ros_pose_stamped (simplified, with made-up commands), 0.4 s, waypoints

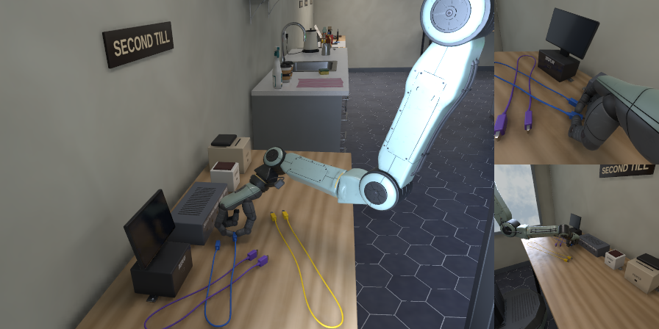R 588 -72 21, 0 33 -94, 91 38 14, 0, tips 22 42 129, 24 68 131, 8 53 80, -14 49 72. Base. Camera 228 865 668, 29 -88 -38, -96 -29 -5
pose: {position: {x: 0.5884, y: -0.0721, z: 0.0208}, orientation: {x: -0.538, y: -0.826, z: -0.142, w: 0.090}}
gripper: {position: 0.0000}
thumb: {thumb_x: 0.0219, thumb_y: 0.0423, thumb_z: 0.1292}
index: {index_x: 0.0245, index_y: 0.0679, index_z: 0.1307}
middle: {middle_x: 0.0080, middle_y: 0.0528, middle_z: 0.0801}
ring: {ring_x: -0.0136, ring_y: 0.0491, ring_z: 0.0721}
base: {forward: 0.0000, left: 0.0000, turn_left: 0.000}

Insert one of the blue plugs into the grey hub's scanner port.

pose: {position: {x: 0.5883, y: -0.1288, z: 0.0206}, orientation: {x: -0.397, y: -0.902, z: -0.124, w: 0.115}}
gripper: {position: 0.0001}
thumb: {thumb_x: 0.0263, thumb_y: 0.0683, thumb_z: 0.1120}
index: {index_x: 0.0305, index_y: 0.0435, index_z: 0.1130}
middle: {middle_x: 0.0080, middle_y: 0.0533, middle_z: 0.0772}
ring: {ring_x: -0.0137, ring_y: 0.0503, ring_z: 0.0686}
